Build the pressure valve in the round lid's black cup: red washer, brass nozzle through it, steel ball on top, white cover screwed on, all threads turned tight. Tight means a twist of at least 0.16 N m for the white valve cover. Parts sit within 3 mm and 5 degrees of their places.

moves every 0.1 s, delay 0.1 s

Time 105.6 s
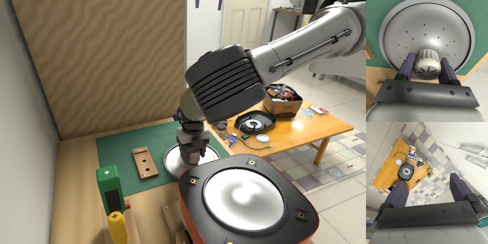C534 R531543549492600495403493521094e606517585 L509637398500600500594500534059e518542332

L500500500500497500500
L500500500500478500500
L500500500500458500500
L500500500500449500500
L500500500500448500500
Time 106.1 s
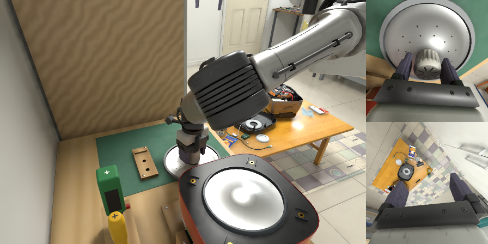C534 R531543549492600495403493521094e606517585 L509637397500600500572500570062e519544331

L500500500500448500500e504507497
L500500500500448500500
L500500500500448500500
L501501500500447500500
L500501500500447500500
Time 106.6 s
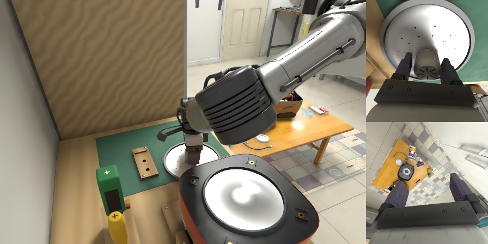C534 R531543549492600495403493521094e606517585 L509637397500600500481500598062e523549328

L500500500500448500500
L500500500500448500500e504507498
L500500500500448500500
L500500500500448500500
L500500500500448500500
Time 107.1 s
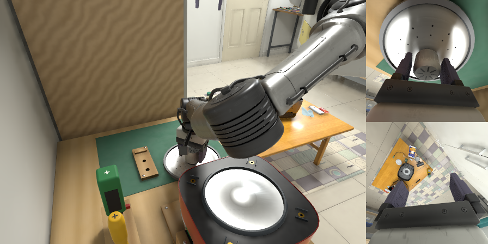C534 R531543549492600495403493521094e606517585 L509637398500600500407500538062e526554326

L500500500500448500500e504506498
L500500500500447500500
L500500500500447500500
L500500500500448500500
L500500500500448500500
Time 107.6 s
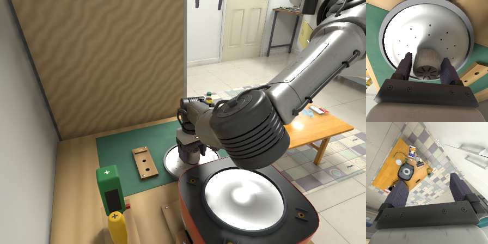C534 R531543549492600495403493521094e606517585 L509637397500600500418500443062e529558325

L500500500500448500500e504506499
L500501500500448500500
L500500500500447500500
L501500500500447500500
L500500500500448500500e504506499
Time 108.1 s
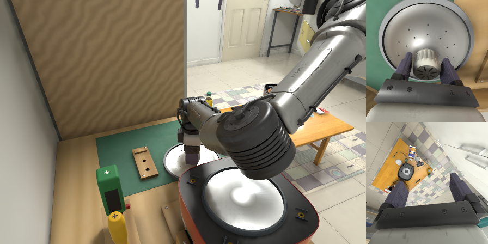C534 R531543549492600495403493521094e606517585 L509637397500600500503500400062e532563324

L500500501500448500500
L500500501500449500500
L500500500500458500500
L500500500500467500484
L500500500500480500500
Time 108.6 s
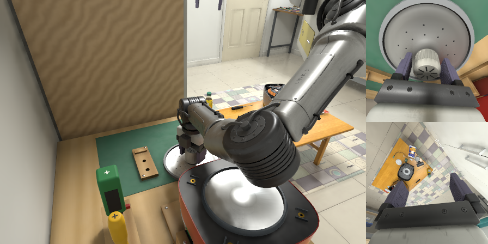C534 R531543549492600495403493521094e606517585 L509637397500600500580500439062e534567324

L500500500500491501500
hold
hold
L500500500500500500500
hold
L500500500500500500490
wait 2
L500501500500522500500e496494501
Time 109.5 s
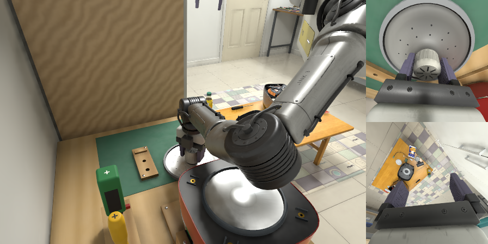C534 R531543549492600495403493521094e606517585 L509637398500600500587500451052e535568323

L500502500500545500500
L500502500500553500500
L500502500500553500500
L500503500500553500500e493491501
L500503500500553500500
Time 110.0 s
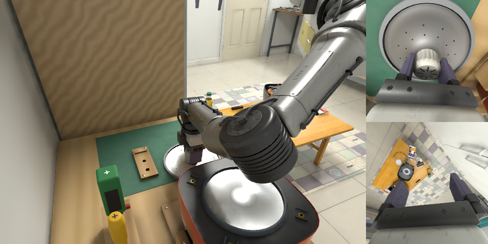C534 R531543549492600495403493521094e606517585 L509637398500600500522500403052e533565324

L500503500500553500500
L500503500500554500500
L500503500500553500500
L500503500500553500500e493491503
L500503500500553500500
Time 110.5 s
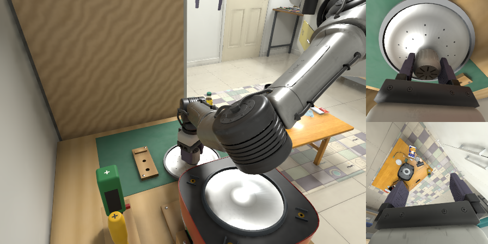C534 R531543549492600495403493521094e606517585 L509637398500600500430500429052e530560325

L500503499500554500500
L500503499500554500500
L500503499500553500500
L500503499500553500500e493491505
L500503499500553500500
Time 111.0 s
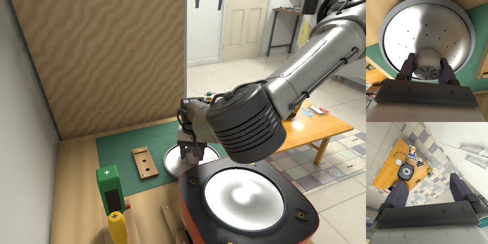C534 R531543549492600495403493521094e606517585 L509637398500600500402500521052e527556326

L500503499500554500500
L500503499500554500500
L500503499500553500500
L500503499500553500500e493490505
L500503499500553500500
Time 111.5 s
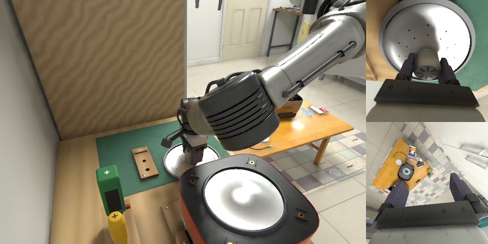C534 R531543549492600495403493521094e606517585 L509637398500600500466500594052e524551328

L500503499500553500500
L500503500500549500500
L500503500500543500500
L500502500500536500500
L500502499500530500500
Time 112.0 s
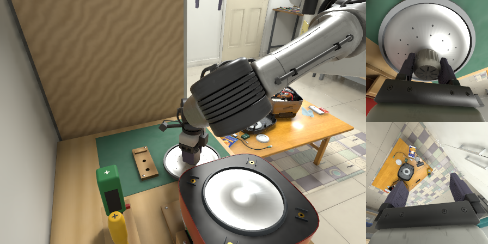C534 R531543549492600495403493521094e606517585 L509637398500600500552500585052e521546330

L500502500500525500500e495493505
L500502500500520500500
L500502500500516500500
L500502500500513500500
L500502499500508500500
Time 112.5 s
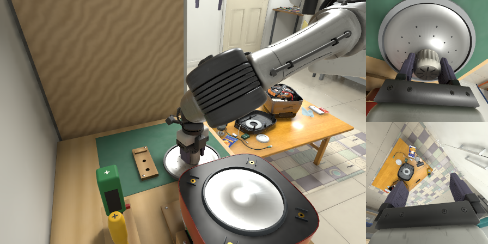C534 R531543549492600495403493521094e606517585 L509637398500600500580500559052e519543332

hold
hold
L500500500500500500500
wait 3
L500500500500500500519
hold
hold
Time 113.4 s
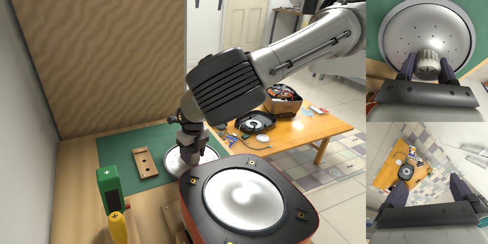C534 R531543549492600495403493521094e606517585 L509637398500600500583500556053e518543332

hold
hold
hold
hold
L500494500500501500500
L500487500
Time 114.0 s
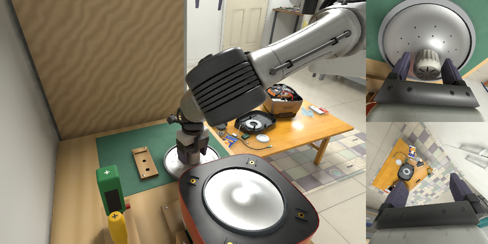C534 R531543549492600495403493521094e606517585 L509637398500600500583500556071e518543332

L500475499500500501500
L501463499500500503500
L504460499501500508500
L507463499502501513500
L508468499503501515500
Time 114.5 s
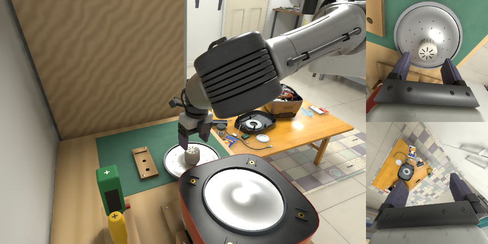C534 R531543549492600495403493521094e606517585 L510620397491600501583507555071e521536326

L507474499503500514500
L506482499502499511500
L504488500502499508500
L502493500501500505500
hold
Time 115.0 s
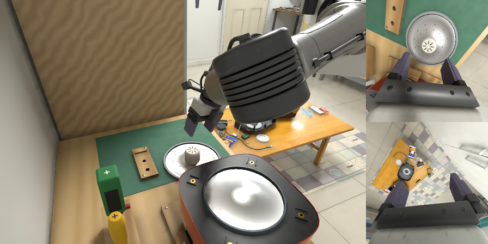C534 R531543549492600495403493521094e606517585 L514609397470595506580522556071e527533319

hold
hold
hold
hold
hold
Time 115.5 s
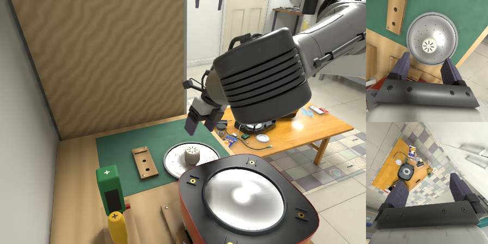C534 R531543549492600495403493521094e606517585 L514609397469595506580522556071e527533319

hold
hold
hold
hold
hold
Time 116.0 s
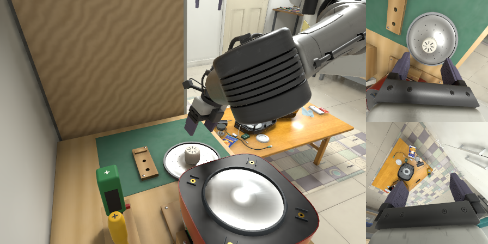C534 R531543549492600495403493521094e606517585 L514609397469595506580522556071e527533319

done
